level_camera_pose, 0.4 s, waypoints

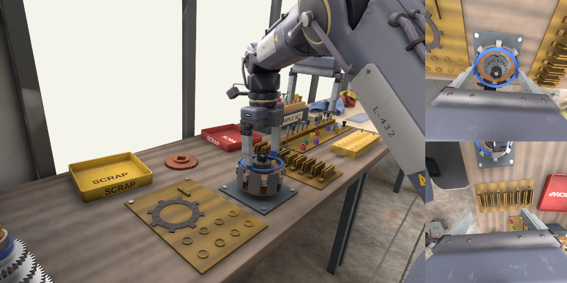R 273 162 731, 0 100 0, -69 0 72, 110. L 132 269 611, 8 99 -8, 72 0 70, 100. Base. Camera 377, 1 37 93, 100 -4 0
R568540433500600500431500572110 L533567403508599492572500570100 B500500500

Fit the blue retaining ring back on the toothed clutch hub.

R568541433 L532567403507599492572500570084
